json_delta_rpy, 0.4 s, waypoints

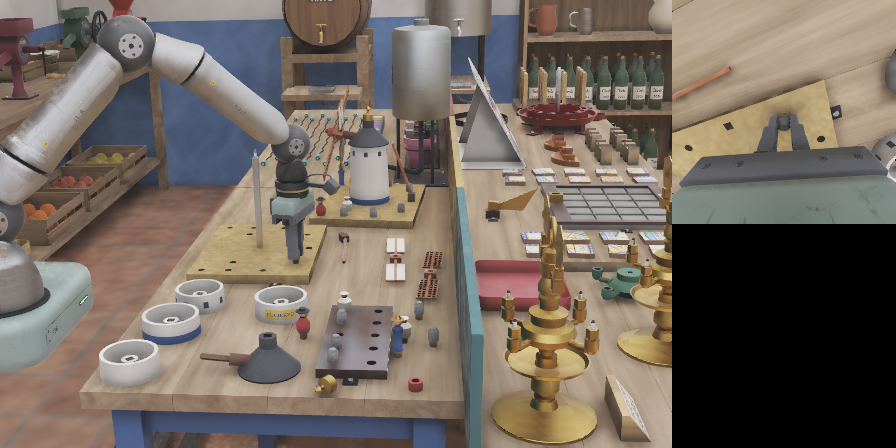R 532 268 44, 0 0 -100, -26 -97 0, 16. Base. Camera 795 -1416 647, -10 95 -31, 99 10 -3

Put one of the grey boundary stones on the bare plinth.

{"arm": {"position": {"x": 0.2, "y": 0.2, "z": -8.4}, "grip": 0.00}, "base": {"forward": -0.1, "left": 0.0, "turn_left": 0.0}}
